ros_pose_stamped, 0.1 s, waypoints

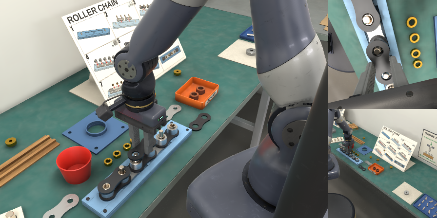R 318 189 69, -1 0 -100, 91 41 -1, 28. Base. Camera -181 417 593, 69 -40 -61, -50 -87 0
pose: {position: {x: 0.3181, y: 0.1892, z: 0.0692}, orientation: {x: -0.542, y: -0.840, z: 0.004, w: 0.005}}
gripper: {position: 0.0281}
base: {forward: 0.0000, left: 0.0000, turn_left: 0.000}

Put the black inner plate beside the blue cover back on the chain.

pose: {position: {x: 0.3180, y: 0.1892, z: 0.0567}, orientation: {x: -0.539, y: -0.842, z: 0.002, w: 0.005}}
gripper: {position: 0.0187}
base: {forward: 0.0003, left: 0.0002, turn_left: 0.000}
